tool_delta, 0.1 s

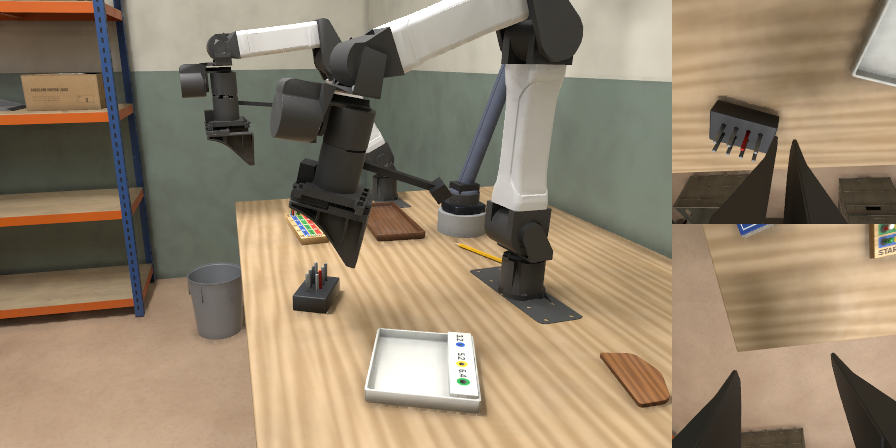R -205 214 1227, 1 100 4, 26 3 -96, 75. L 20 252 659, -22 97 7, -17 3 -98, 12. Camera 342, 0 30 95, 100 1 0

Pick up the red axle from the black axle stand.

R500500500 L473477512501497505500
